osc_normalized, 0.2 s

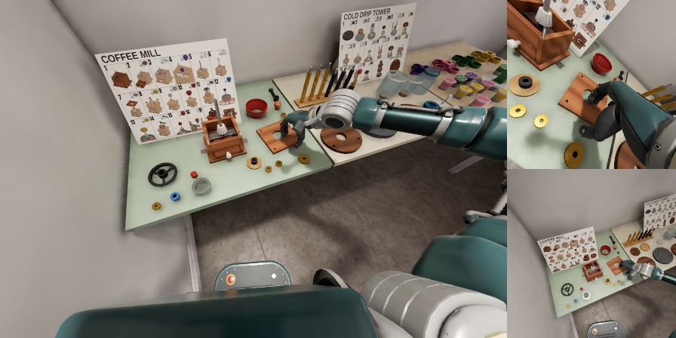R 536 -170 61, 3 4 -100, 90 43 4, 55, tips 15 12 125, 24 82 125, 6 82 125, -10 40 66, -21 39 60. Base. Camera 123 -9 513, 54 -3 -84, -7 -100 0

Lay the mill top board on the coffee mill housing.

[0.002, -0.003, -0.093, -0.018, -0.015, -0.031, -0.16, 0.000, 0.000, 0.000, 0.000, 0.000, 0.000, 0.000, 0.000, 0.000, 0.000, 0.000, 0.000, 0.000, 0.000, 0.000, 0.000, 0.000, 0.000]
